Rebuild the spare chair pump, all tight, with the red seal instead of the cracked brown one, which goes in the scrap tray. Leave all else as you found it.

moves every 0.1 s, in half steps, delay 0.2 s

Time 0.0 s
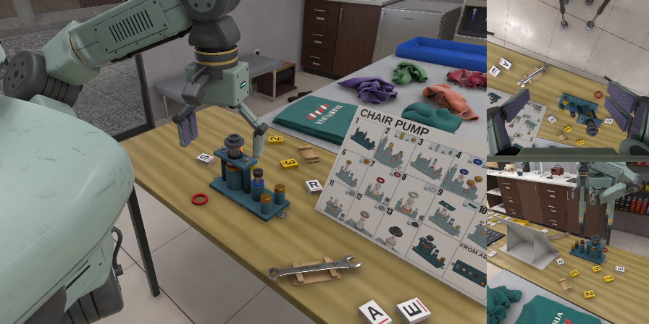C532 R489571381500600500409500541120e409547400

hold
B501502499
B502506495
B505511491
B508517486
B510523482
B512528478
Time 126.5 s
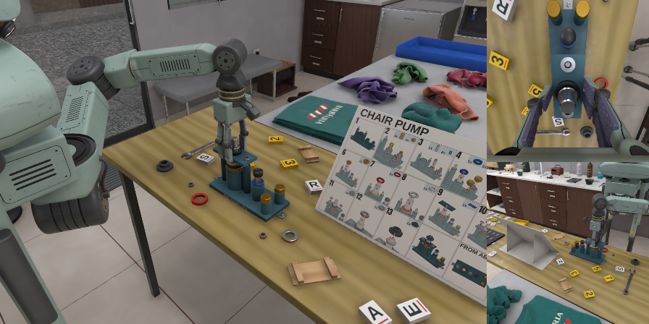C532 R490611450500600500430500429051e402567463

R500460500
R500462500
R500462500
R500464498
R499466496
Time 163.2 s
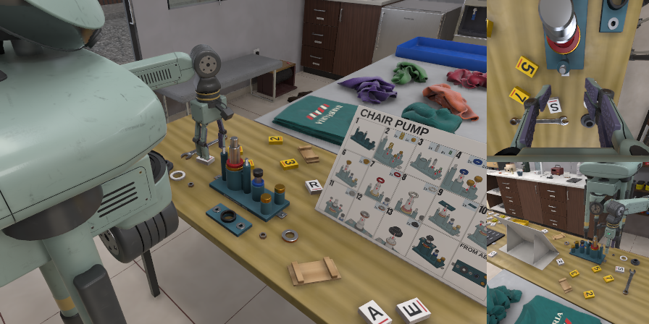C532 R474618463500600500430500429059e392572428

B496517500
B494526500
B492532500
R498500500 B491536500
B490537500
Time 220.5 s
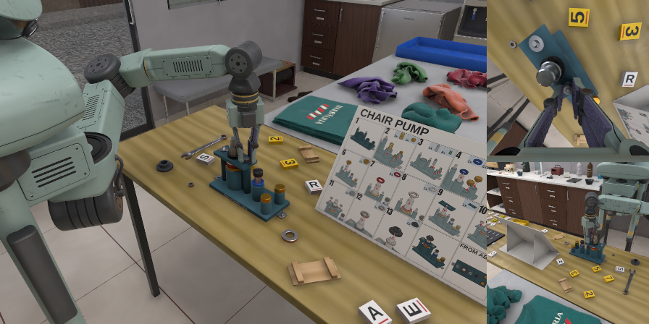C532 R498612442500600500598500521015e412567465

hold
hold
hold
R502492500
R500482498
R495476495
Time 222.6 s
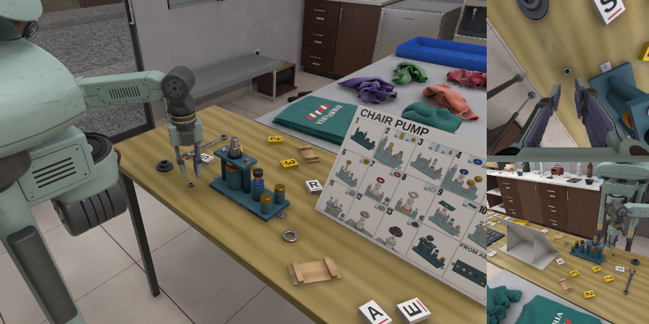C532 R459628450501600499595500532025e370580450

R499516504
hold
R500500500
hold
hold
R502508502
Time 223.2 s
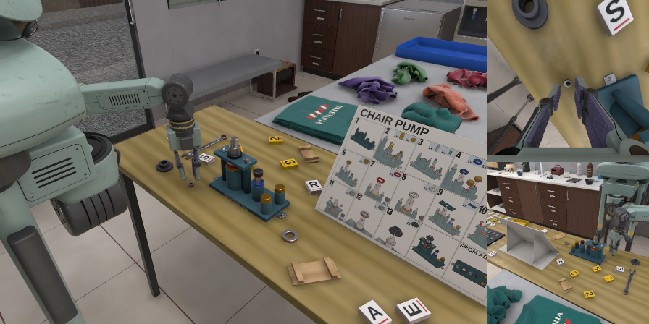C532 R457633454500600500595500533025e368583449

R502516502500498500500
R500526500
R500530500
R500524500
R500516500
hold
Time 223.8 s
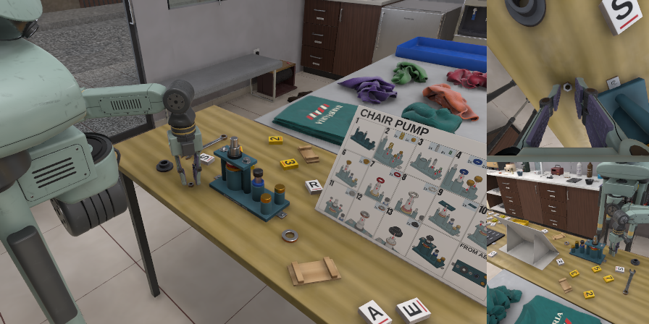C532 R458637454500600500594500533025e367585450

hold
hold
R500500500500500500487
hold
hold
hold
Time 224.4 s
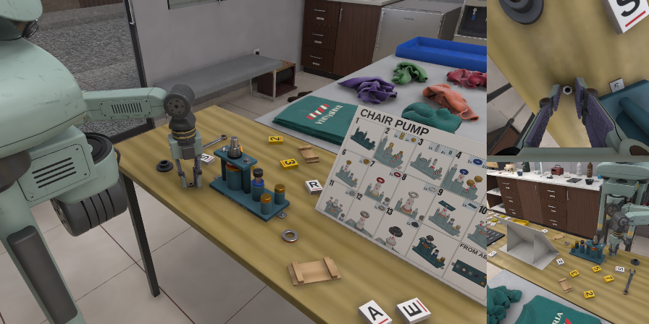C532 R458640454500600500594500533025e367586450

hold
hold
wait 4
R500486500
R500474500
R500466500500506500500
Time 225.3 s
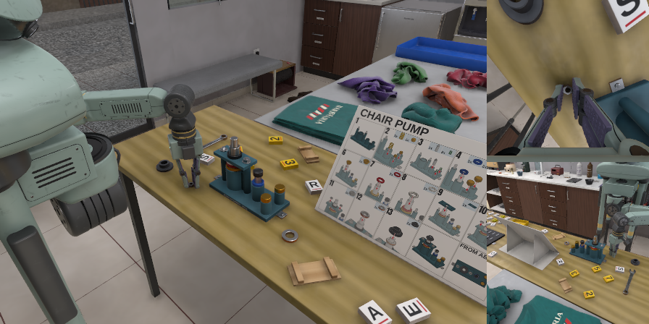C532 R458640454500600500594500533015e367586450

R500466500500512502500
R502470500500522502500
R502476500500532500500
R504478501500536500500
R504476501500538500500e504484501
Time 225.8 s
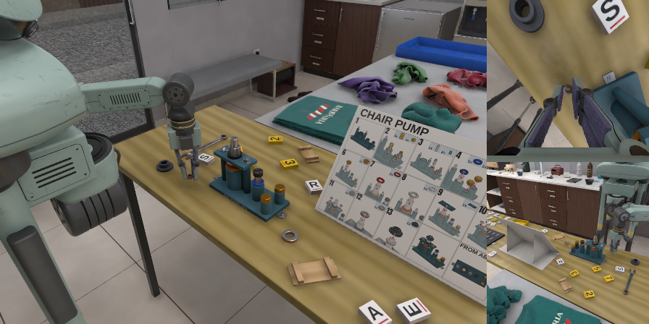C532 R458632454500600500597500525015e368583450

R506478501500538500500e505468497
R506478501500536500500
R506476501500538500500
R506478501500538500500e506484501
R508478501500538500500e505466495
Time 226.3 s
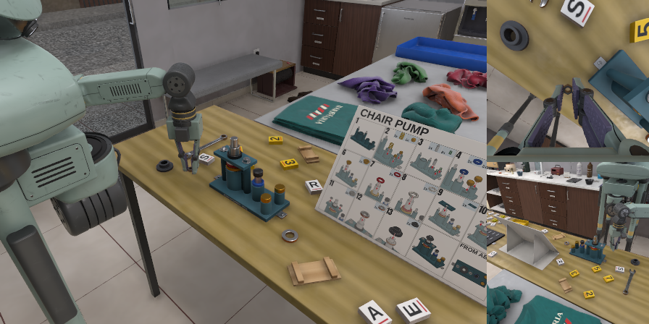C532 R459626454500600500600500491015e370579450

R510478502500536500500e508476500
R512480502500536500500e513496508
R512480502500536500500e514500511
R512480502500538500500e511484504
R510480502500538500500e509472498
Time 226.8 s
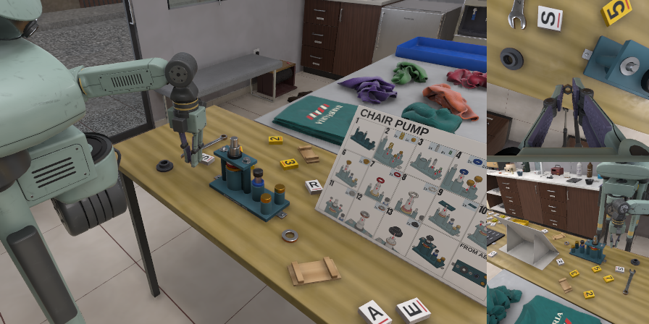C532 R461621454500600500592500460015e372574451

R512480502500538500500e512478500
R514482503500536500500e515496509
R516482501500536500500
R514482501500538500500
R516482503500538500500e515486505
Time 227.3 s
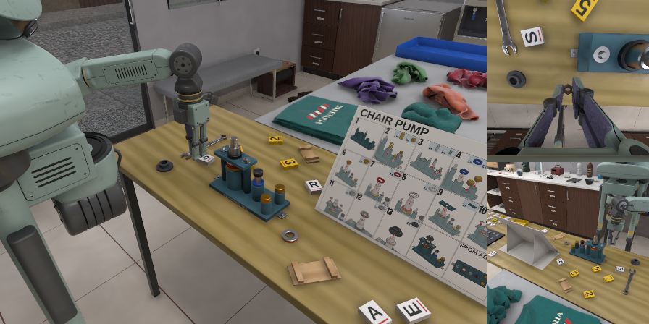C532 R464615455500600500571500429015e376571452

R516482503500538500500e513474498
R516482503500538500500e516482503
R518484503500538500500
R518486503500536500500
R518486503500536500500
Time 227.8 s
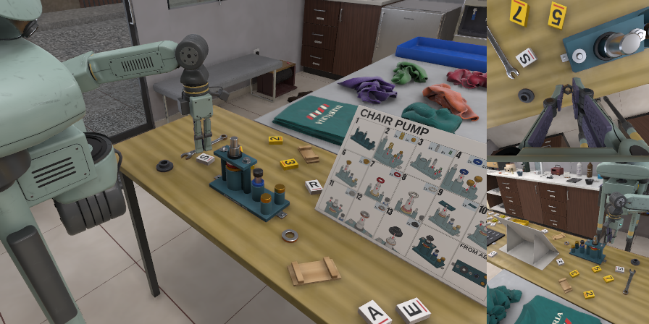C532 R468610456500600500542500409015e380568454

R518486501500538500500e517490505
R518486501500538500500e515472497
R518486503500538500500e516482501
R520486504500536498500
R520488504500536498500
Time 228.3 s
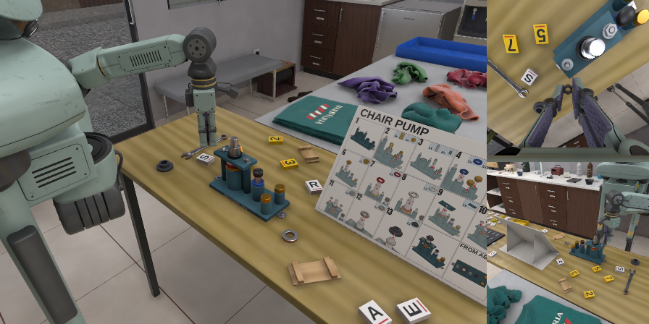C532 R473606456500600500508500400015e385566456

R520488502500538500500
R520490502500536500500
R522492504500536500500e521490506
R520496504500538500500e516480499
R518502503502536500500e514488501
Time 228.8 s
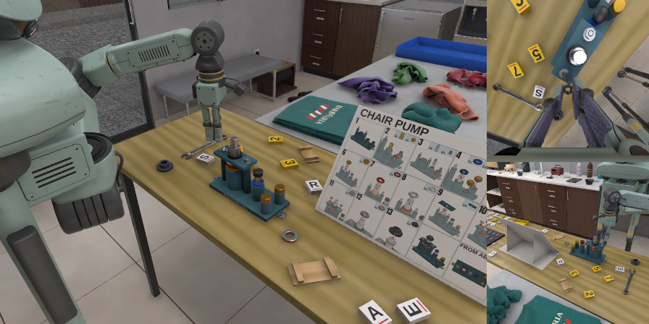C532 R478603457500600500475500403015e392567459

R514514503500528500500
R508522501500518500500
R502528500
R500528500
R500518500500500500500
